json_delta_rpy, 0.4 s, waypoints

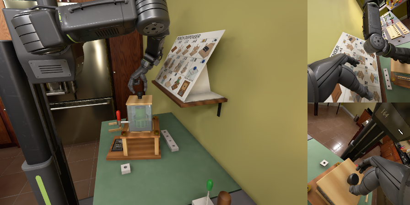R 373 -25 342, 8 -1 -100, -99 12 -8, 43, tips 12 11 105, 20 67 105, 6 67 105, -8 34 56, -18 33 50. L 494 102 553, 0 0 -100, -50 87 0, 79, tips 12 7 104, 20 -86 105, 6 -85 105, -8 -33 55, -18 -33 50. Base. Camera 243 -731 549, 26 90 -36, 96 -29 -2

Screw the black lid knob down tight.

{"right": {"position": {"x": 0.7, "y": -1.8, "z": -4.0}, "rotation": {"roll": -0.1, "pitch": -0.2, "yaw": 0.4}, "thumb": {"thumb_x": 0.0, "thumb_y": 0.3, "thumb_z": 0.0}, "index": {"index_x": -0.5, "index_y": -0.9, "index_z": 0.0}, "middle": {"middle_x": 0.0, "middle_y": -1.0, "middle_z": 0.0}, "ring": {"ring_x": 0.0, "ring_y": 0.2, "ring_z": -0.4}, "little": {"little_x": 0.2, "little_y": 0.0, "little_z": 0.1}}, "left": {"position": {"x": 0.0, "y": -1.5, "z": 0.0}, "rotation": {"roll": 0.1, "pitch": 0.0, "yaw": 0.0}, "grip": 0.99, "thumb": {"thumb_x": 0.0, "thumb_y": -0.6, "thumb_z": 0.1}, "index": {"index_x": -0.1, "index_y": 0.5, "index_z": 0.0}, "middle": {"middle_x": 0.0, "middle_y": -0.2, "middle_z": 0.0}, "ring": {"ring_x": 0.0, "ring_y": 0.0, "ring_z": 0.1}, "little": {"little_x": 0.5, "little_y": 0.0, "little_z": -0.7}}, "base": {"forward": 0.1, "left": 0.1, "turn_left": 0.0}}
